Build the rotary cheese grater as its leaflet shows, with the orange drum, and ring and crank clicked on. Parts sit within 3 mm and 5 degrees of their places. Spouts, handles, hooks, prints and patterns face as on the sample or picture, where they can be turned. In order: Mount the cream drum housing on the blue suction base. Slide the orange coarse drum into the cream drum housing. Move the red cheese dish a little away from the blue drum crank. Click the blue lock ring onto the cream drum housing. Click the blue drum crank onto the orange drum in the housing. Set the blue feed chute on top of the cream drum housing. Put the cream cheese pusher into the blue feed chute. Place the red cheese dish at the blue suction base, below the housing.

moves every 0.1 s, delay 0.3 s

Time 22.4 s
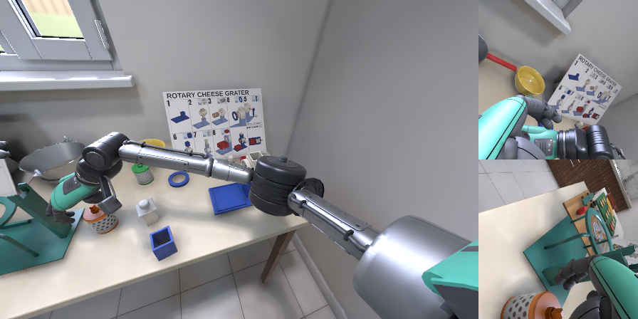C538 R415592312482594528414499449077t515501625i524593626m506593625r490540566l478540560e526554306 L411536295594522526531475408083t515502624i524405626m506405625r490460566l479461560e387527176

R497512502500499499500t500504500i500496500m500495500e496499499
R498511503i500496500m500495500e496498499
R498508503t500504500i500496500m500495500e498497500
R499503502t500504500i500496500m500495500e499496500
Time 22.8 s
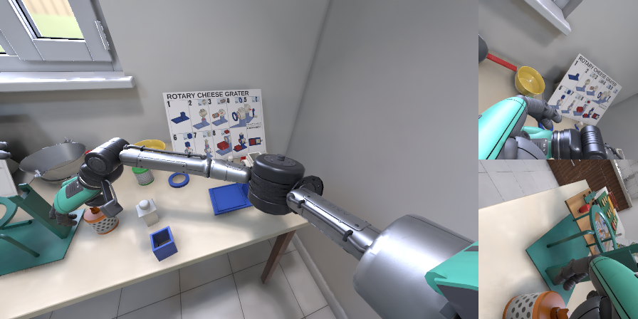C538 R414596313482594528414499449075t515502625i524592626m506591625r490540566l478540560e525552306 L411536295594522526531475408083t515502624i524405626m506405625r490460566l479461560e387527176

R500502501i500496500m500495500e500498500
Rt500503500i500495500m500495500
Rt500504500i500495500m500495500
Ri500495500m500495500
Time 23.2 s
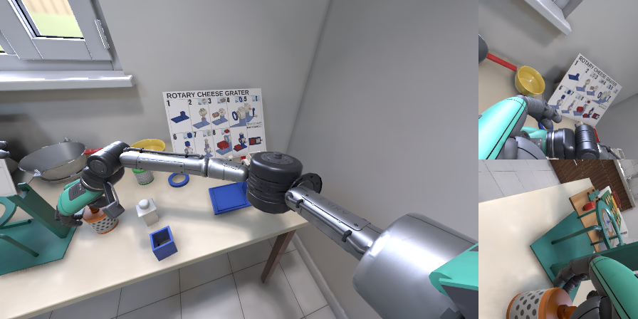C538 R413599314483594528414500448064t515507625i524586625m506585625r490540566l478540560e524551305 L411536295594522526531475408083t515502624i524405626m506405625r490460566l479461560e387528176

Rt500504500i500495500m500495500
Rt500504500i500495500m500495500
Rt500499500i500499500m500495500
R500497499t500512499i500495500m500495499r500500499l501500499
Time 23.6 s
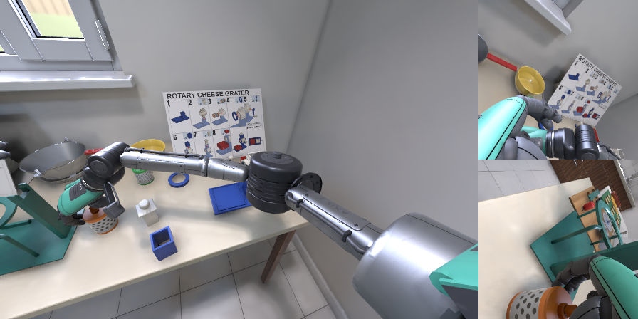C538 R413599314483594528414500448054t515510625i524580626m506579625r490540566l478540560e524551305 L411536295594522526531475408083t515502624i524405626m506405625r490460566l479461560e387527176

R500494499t501527495i499488498m500490496r500500497l501500497e501493502
R500491500499501501500t503538491i498483497m500485495e502490504
R501490501498502502500i498483496r500500497l500500497e504491504
R501488501495504503500t503537490i498479495m500481494r500500497l500500498e506495504
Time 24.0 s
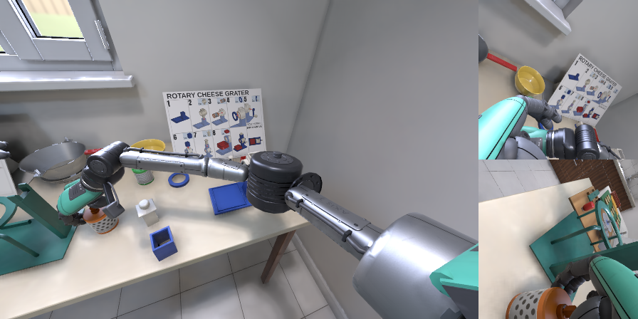C538 R413598314483594528414500448051t515511625i524578626m506576626r490540565l479540559e524551305 L411536295594522526531475408083t515502624i524405626m506405625r490460566l479461560e387527176

R501487500493505504500r500500497l501500498
R502488500491507505500r500500497l501501498
R503489501490508506500
R505492501488509507500i498480496r500501497l500500498
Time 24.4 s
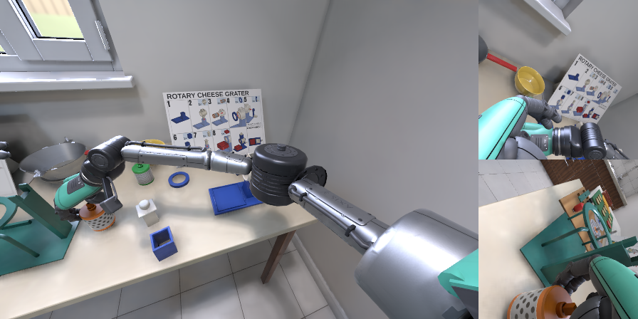C538 R413594314481595524412495452048t515513624i524578625m506575625r490540561l479540556e525547307 L411536295594522526531475408083t515502624i524405626m506405625r490460566l479461560e387527176

R506493501487510508500
R508493501486511508500l500500498
R510493501486511508500
R512493502487511508500r499501499l500501499
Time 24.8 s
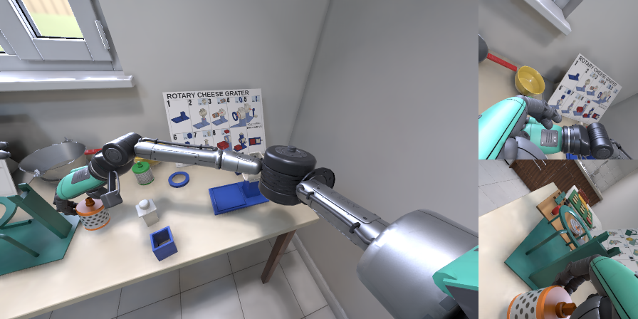C538 R415590313474596512409480465048t515513624i524578625m506575625r491540558l479540553e530550309 L411536295594522526531475408083t515502624i524405626m506405625r490460566l479461560e387527176

R514492502487510509500 Lt500497500i500502500m500503500
R517492503487510509500 L500499500499500500500t500495501i500501500m500502500
R519492504487510509500r500501499l500501499 L499499500497501499500t500487501i500505501m500506500r500500498l500499498
R521490505487510509500 L498497500494501498500t500497500i500501500m500501500r500501500l500499500
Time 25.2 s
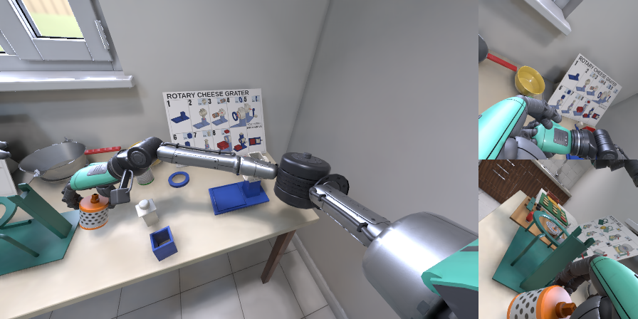C538 R418587314464593498408464485048t515513624i525578625m506575625r490541557l479541552e540554311 L411536295594522526531475408082t515502624i524405626m506405625r490460566l479461560e387527176

R523490505486510508500 L498496501492501497500t500503499r500500501
R525489506486510508500 L499495503489501495500m500498500r500500501l500500501
R527488506487510509500 L501496505486501494500
R528488507487510509500 L504498507484501494500t500501500
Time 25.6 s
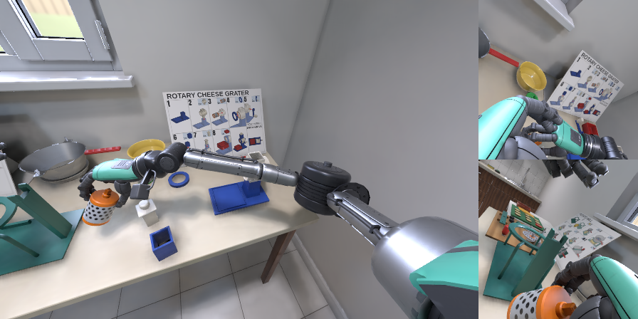C538 R426583315451586487413451507048t515513624i525578625m506575625r490542556l478542551e552560311 L410535295595521524529469410071t515494625i524408626m506409625r490460565l479460559e387528177

R528488508486510509500 L508501509483501493500
R528488508486510509500 L513507512483499493500
R529488508487510509500 L517513515483498493500
R529488507487510509500 L521521517483497493500
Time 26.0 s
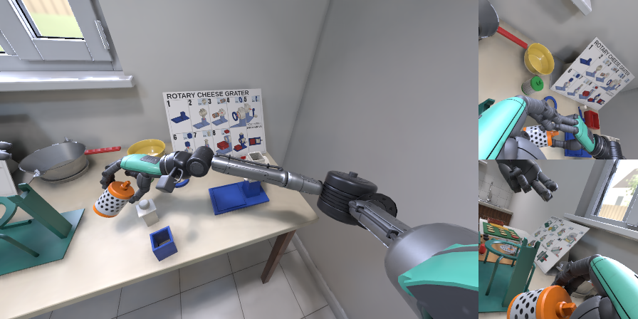C538 R437577318438576480422444530048t515513624i525578625m506575625r490542556l478542551e567564309 L411534297597517518524448418077t515499624i524407626m506407625r490460566l479461560e384529183

R528488507487510509500 L524527519482497493500
R525489507487510509500 L526532520483496493500
R523490506486509509500 L528535520483494493500
R520491505486509509500 L529536519484493493500
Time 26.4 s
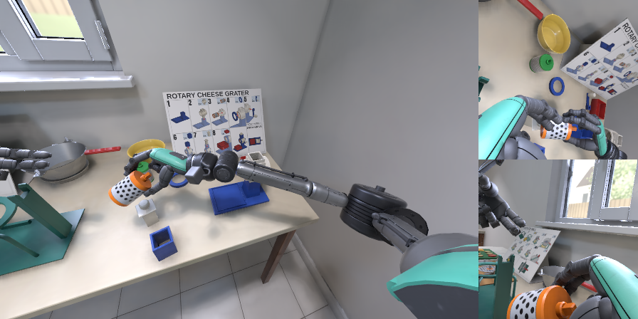C538 R449572321425562477436443552048t515513624i525578625m506575625r490542556l478542551e580569303 L418541303598511518520427434077t515499624i524407626m506407625r490460566l479461560e382533193

R518493504487510509500 L529534518485493493500
R514495503488509509500 L527529515486493493500
R510496502489508508500 L524524512488494494500
R507497501491507507500 L519517509490495495500
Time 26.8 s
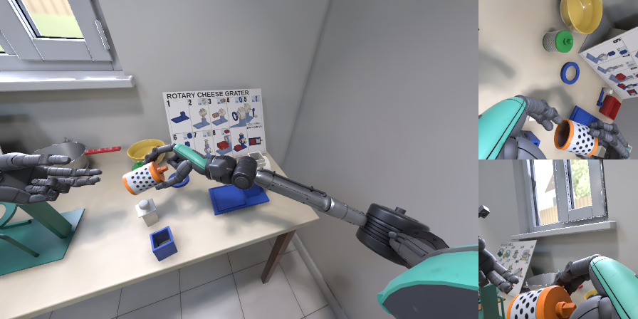C538 R458567324415547477452448571048t515513624i525578625m506575625r490542556l478542551e589575294 L430555312597505523515412455077t515499624i524407626m506407625r490460566l479461560e381538203

R504498501492505505500t504537490r500501500 L514511507493496496500
R502499501495503503500 L509505504495497498500
R501499500497502502500 L506502502497498499500e500497504
hold
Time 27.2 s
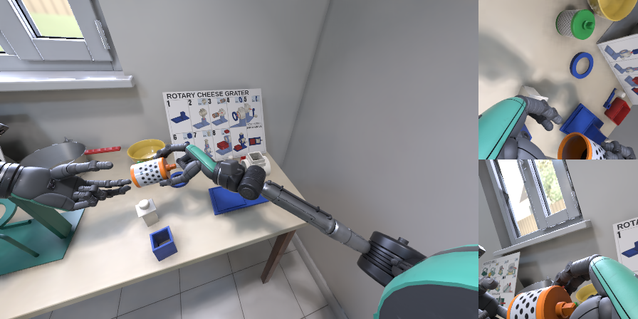C538 R462565325408534481466455583048t515513624i525578625m506575625r490542556l478542551e589585283 L439564318595501531510405472077t515499624i524407626m506407625r490460566l479461560e381542210

hold
hold
R500500500 L501500500501500499500
L502500501501501498500
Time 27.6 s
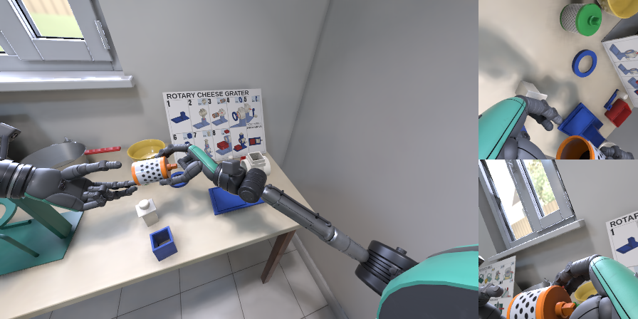C538 R462565325407531482469458585048t516513624i525578625m506575625r490543556l478542551e587589280 L442565319594500533509403475077t515499624i524407626m506407625r490460566l479461560e382542212

L503500501501502497500
L506500502502502495500
L509500503502501495500
L512499504502501496500t500496500i500502500m500503500
L513498504t500494500i500504500m500505500
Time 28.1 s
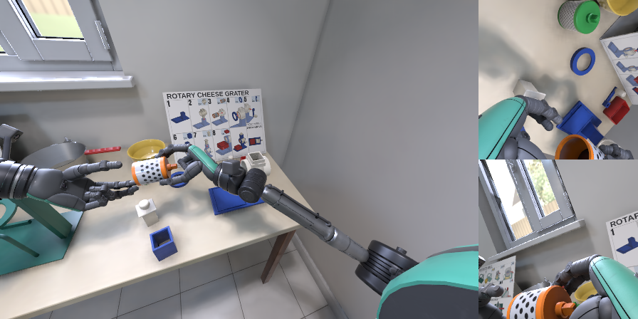C538 R462565325407531482469458585048t516513624i525578625m506575625r490543556l478542551e587589280 L442565319595498531506404474077t515499624i524407626m506407625r490460566l479461560e382543213

L512499504t500494500i500504500m500505500
L508499503t500494500i500504500m500505500
L505499501t500494500i500504500m500505500
Lt500495500i500504500m500505500
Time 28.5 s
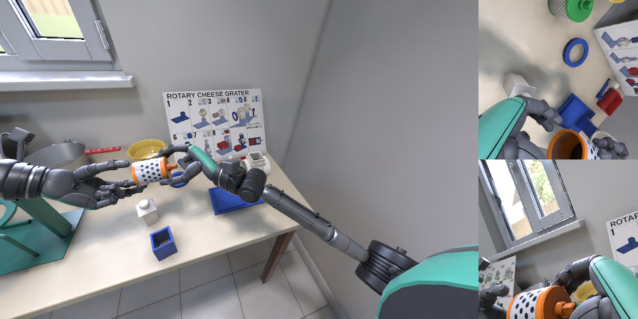C538 R462565325407531482469458585048t516513624i525578625m506575625r490543556l478542551e587589280 L447565320595491530500404472071t515496624i524409626m506410625r490460566l479461560e382545215

Lt500495500i500504500m500505500
Lt500496500i500504500m500505500
Lt500496500i500504500m500505500
Lt500501500i500505500m501500500
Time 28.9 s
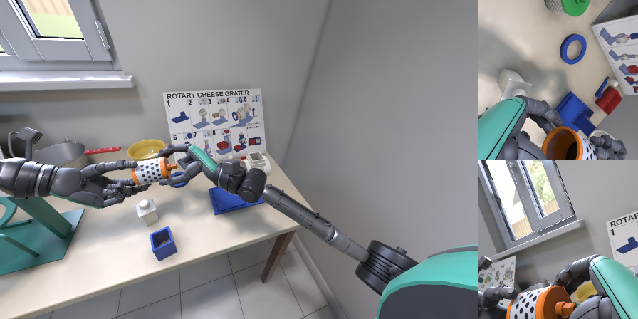C538 R462565325407531482469458585048t516513624i525578625m506575625r490543556l478542551e587589280 L449565321595491530500404472059t515489624i524414626m506416625r490460566l479461560e383545216

Li500505500m500499500
Rt502529494i498484497m500487496 Lt500493500i500503500m500504500
Rt501510499i499495499m500495499 Lt502475496i499509498m499512497r500500498l500500498
Rt500499500i500501500m500501500 Lt503461490i498517497m499519495r500500497
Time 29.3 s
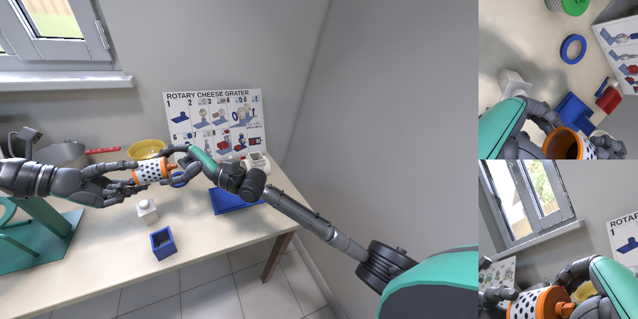C538 R462565325407531482469458585048t516513625i525578625m506575625r490543556l478542551e587589280 L449565321595492530500404472054t515488624i524419626m507419625r490460566l479461560e382545216

Rt500499500i500501500m500501500 Lt504458486i498521496m500521493r500500497l501500497
Rt500499500i500502500m500502500 Lt504458486i498523496m500522493r500500497
Rt500499500i500502500m500502500 Lr500500497l501499498
Rt500496500i500505500m500506500r500499501l500499501 Lm500523493r500500497l500500498
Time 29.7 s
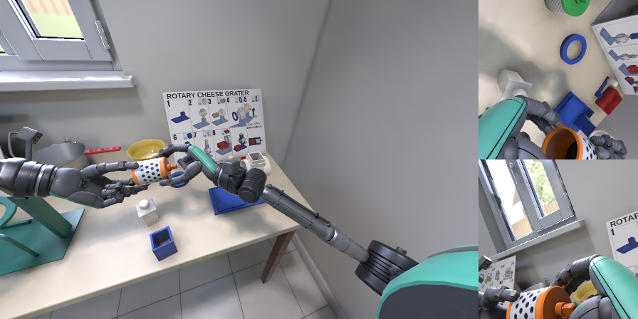C538 R462565325407531482469458585052t517511625i524579625m506576625r490543556l478542551e587589280 L449565321595491530500404472049t515484624i524420625m505421625r490460564l478461558e382545216

Rt499491499i500510500m500511500r500499502 Lr500500497l500500498
Rt499491500i499512500m500513500r500498506l501498505
Rt499494500i499507500r500499504l501499503 Lr500499497l500499498
Rt499498500l501499506
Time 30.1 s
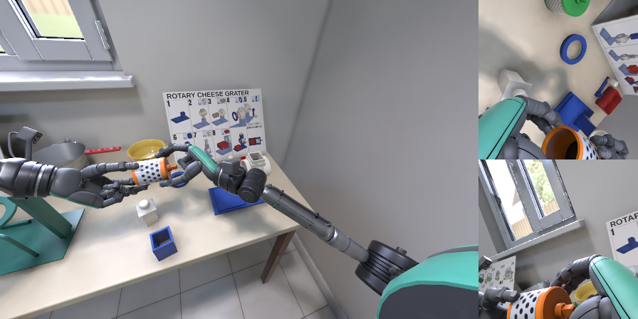C538 R462565325407531482469458585059t516508625i524583625m506581625r490542556l478541551e587589280 L449565321595492530500404472048t515484624i524420625m506421625r490460560l479460555e383545216

Rr500498503
Rt500501500r500498503l500499504 Li497523495r500499499l500499498
R502499500r500499503
R505498500
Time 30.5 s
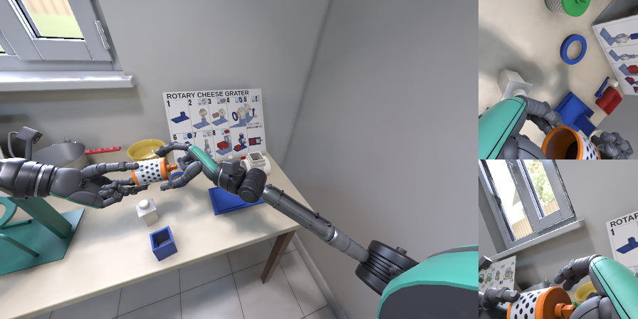C538 R462565325407531482469458585077t515500624i524592625m506592625r490541561l479540557e587589280 L449565321595492530500404472048t515484624i524420625m506421625r490459557l478459553e383545216

R509496502500500499500r500501501 Lr499499499
R514495503500500498500t500497500i500503500m500503500r500501501
R519492506501500495500t500492500i500508500m500509500r500501501
R524491509502500492500t500489499i500510500m500512500
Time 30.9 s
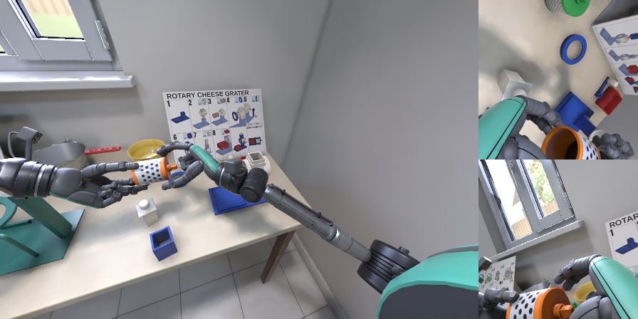C538 R463564325407531482469458585076t515501624i524592625m506592625r490539565l478539560e588588280 L449565321595492530500404472048t515484624i524420625m506421625r490459557l478458551e383545216

R529489514502499489500i500508499
R533489519502499486500 L501500500
R536489524503499484500t500498500 L505501502
R538490527503499483500 L511504504
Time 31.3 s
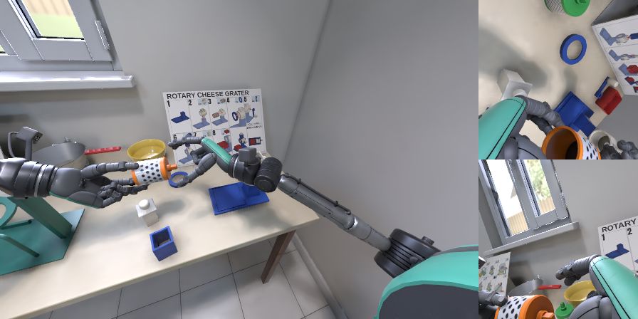C538 R472562329410540482466459585096t515492624i524602625m507603625r490540566l478539560e596581283 L449565321595492530500404472048t515484624i524420625m506421625r490458556l478458551e383545216

R539491531503500484500 L521507508500499502500
R540492533503500485500 L531511512
R541494536502500485500 L539514516499499502500
R540496537502501486500 L544516518499498503500
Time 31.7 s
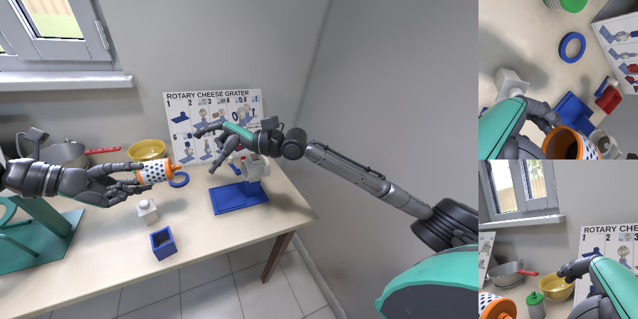C538 R488558339422560483456465583096t515489623i524604625m507605625r490540566l478539560e608562288 L452566322595492530501404472048t515484624i524420625m506421625r490458556l478458551e383546218

R539500537502502486500 L547516519e513503536
R538503538502502487500 L547517518500499502500
R536507538502503487500 L545517518499498502500
R534512538502504487500 L543515518499498503500
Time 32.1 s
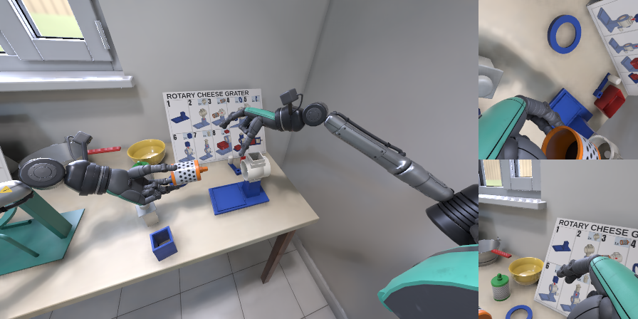C538 R505557354436576486450472582096t515489623i524604625m507605625r490540566l478539560e611554289 L469572329595495532505404472048t515484624i524420625m506421625r490458556l478458551e386549228

R531518536501505487500 L537512515
R527525534500505487500 L529510511500498502500
R520532530499506487500 L518506507500498502500
R513538525499508488500e490502508 L510502504
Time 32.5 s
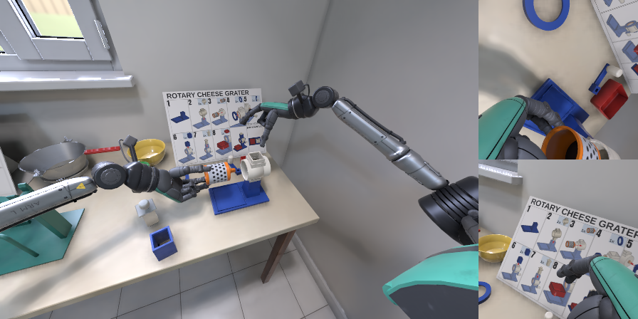C538 R521561371451587491449480584096t515489623i524604625m507605625r490540566l478539560e609552292 L488579337594499533508404473048t515484624i524420625m506421625r490458556l478458551e394550244

R507542518498509489500
R502543513498508491500 L501500500
R497541508497507493500
R495536504497507495500
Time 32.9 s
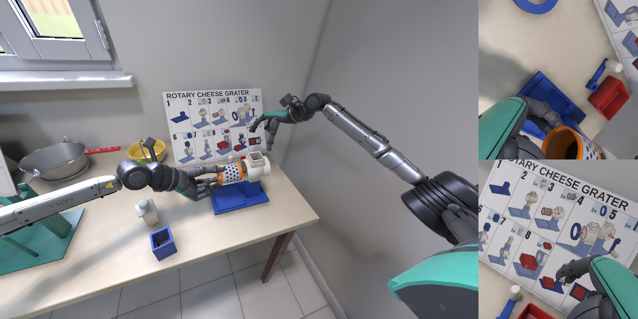C538 R529576383466594493454490588096t515489623i524604625m507605625r490540566l478539560e604553297 L495581340594500534510404473048t515484624i524420625m506421625r490458556l478458551e399550251

R494527501498506497500
R495519499499504498500
R497511499499502499500
R499505499499501499500
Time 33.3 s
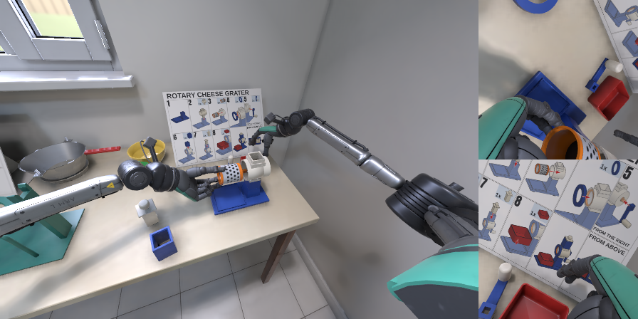C538 R529592386474596491463498593096t515489623i524604625m507605625r490540566l478539560e599557299 L495581340594500534510404474048t515484624i524420625m506421625r490458556l478458551e399550251

R500502500
hold
hold
hold
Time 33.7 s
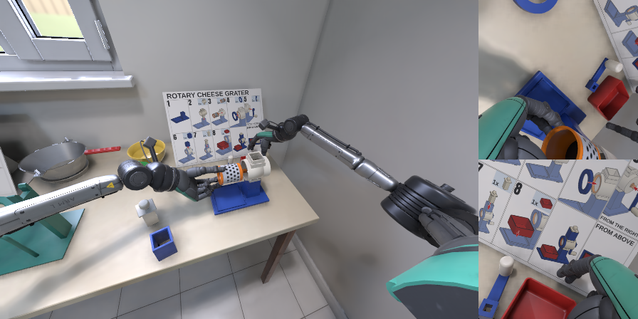C538 R527597386475596491466500594096t515489623i524604625m507605625r490540566l478539560e598559299 L495581340594500534510404473048t515484624i524420625m506421625r490458556l478458551e399550251

hold
L501499500
L502499500
L504499500
L506498501501500499500
L508498502
L509498502
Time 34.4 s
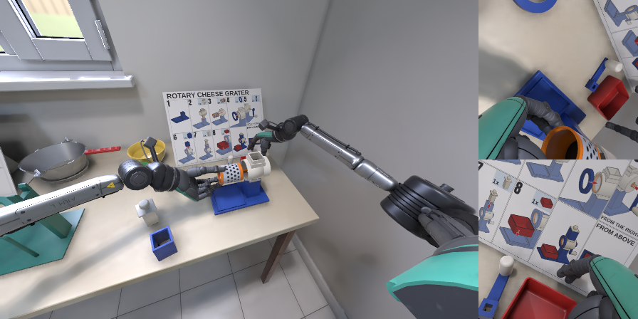C538 R527597386475596491466500594096t515489623i524604625m507605625r490540566l478539560e598559299 L496581340594500534510404473048t515484624i524420625m506421625r490458556l478458551e399550251

L511499503
L513499504501499500500
L517500505
L519500506500500500500
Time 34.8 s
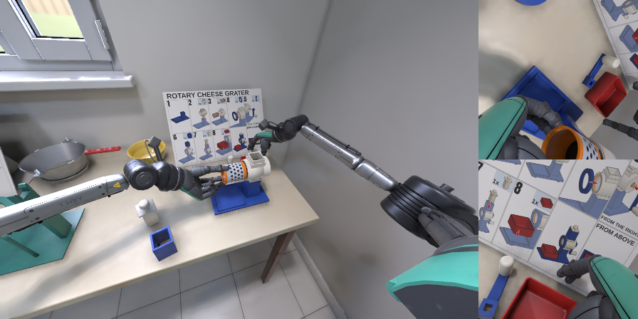C538 R527597386475596491466500594096t515489623i524604625m507605625r490540566l478539560e598559299 L499581341594499534509404473048t515484624i524420625m506421625r490458556l478458551e401550253

L518500506
L515499505
L510499503e507496507
L505499502
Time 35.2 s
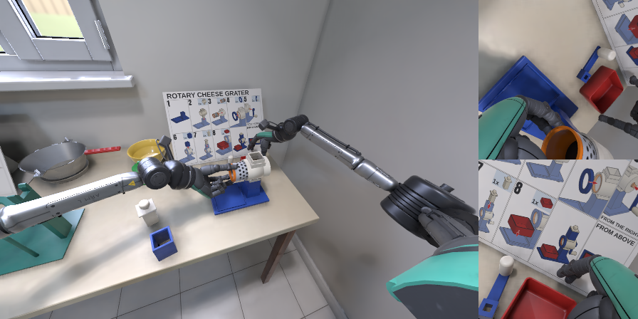C538 R527597386475596491466500594096t515489623i524604625m507605625r490540566l478539560e598559299 L505581343594499535509404472048t515484624i524420625m506421625r490458556l478458551e405550257

L502499501
hold
hold
hold
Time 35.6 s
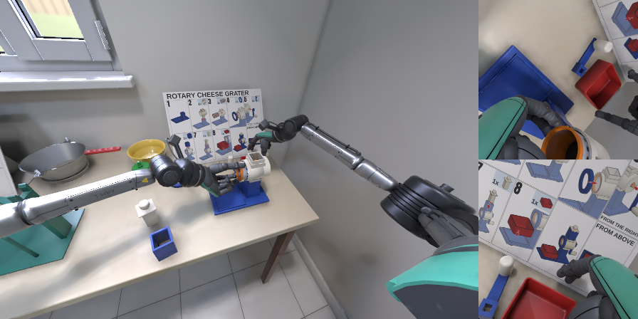C538 R527597386475596491466500594096t515489623i524604625m507605625r490540566l478539560e598559299 L510581345594499535509404472048t515484624i524420625m506421625r490458556l478458551e408550261

Lt501478496i498512499m501511498
Lt500501500i500501500m500501500
Li500499500m500499500
Lt500501500i500498500m500499500
Lt500501500i500498500m500498500
Li500497500m500498500
